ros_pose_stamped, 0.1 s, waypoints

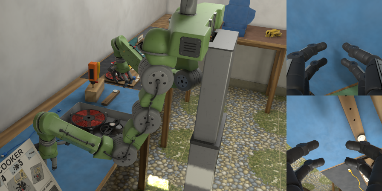R 435 -386 120, -4 -15 -99, 89 -46 4, 47, tips 19 -35 136, 18 28 131, -18 28 131, -18 -27 131. L 475 308 45, 20 -21 -96, -61 74 -29, 30, tips 19 23 147, 18 -23 147, -18 -23 146, -18 23 147. Base. Camera -193 1188 925, 27 -85 -46, -94 -33 6
right_pose: {position: {x: 0.4352, y: -0.3864, z: 0.1204}, orientation: {x: 0.853, y: 0.517, z: -0.054, w: 0.055}}
right_gripper: {position: 0.0474}
right_thumb: {thumb_x: 0.0185, thumb_y: -0.0353, thumb_z: 0.1364}
right_index: {index_x: 0.0184, index_y: 0.0281, index_z: 0.1311}
right_middle: {middle_x: -0.0184, middle_y: 0.0280, middle_z: 0.1306}
right_ring: {ring_x: -0.0184, ring_y: -0.0274, ring_z: 0.1309}
left_pose: {position: {x: 0.4754, y: 0.3084, z: 0.0450}, orientation: {x: -0.337, y: 0.930, z: -0.134, w: 0.060}}
left_gripper: {position: 0.0299}
left_thumb: {thumb_x: 0.0187, thumb_y: 0.0233, thumb_z: 0.1467}
left_index: {index_x: 0.0184, index_y: -0.0226, index_z: 0.1465}
left_middle: {middle_x: -0.0184, middle_y: -0.0225, middle_z: 0.1462}
left_ring: {ring_x: -0.0184, ring_y: 0.0227, ring_z: 0.1466}
base: {forward: 0.0000, left: 0.0000, turn_left: 0.000}

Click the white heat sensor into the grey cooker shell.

right_pose: {position: {x: 0.4495, y: -0.4285, z: 0.1042}, orientation: {x: 0.867, y: 0.498, z: -0.003, w: 0.006}}
right_gripper: {position: 0.0349}
right_thumb: {thumb_x: 0.0185, thumb_y: -0.0279, thumb_z: 0.1341}
right_index: {index_x: 0.0184, index_y: 0.0220, index_z: 0.1298}
right_middle: {middle_x: -0.0184, middle_y: 0.0224, middle_z: 0.1295}
right_ring: {ring_x: -0.0184, ring_y: -0.0222, ring_z: 0.1296}
left_pose: {position: {x: 0.4749, y: 0.3090, z: 0.0451}, orientation: {x: -0.337, y: 0.930, z: -0.133, w: 0.060}}
left_gripper: {position: 0.0296}
left_thumb: {thumb_x: 0.0187, thumb_y: 0.0225, thumb_z: 0.1467}
left_index: {index_x: 0.0184, index_y: -0.0222, index_z: 0.1465}
left_middle: {middle_x: -0.0184, middle_y: -0.0222, middle_z: 0.1462}
left_ring: {ring_x: -0.0184, ring_y: 0.0222, ring_z: 0.1467}
base: {forward: 0.0000, left: -0.0002, turn_left: -0.001}
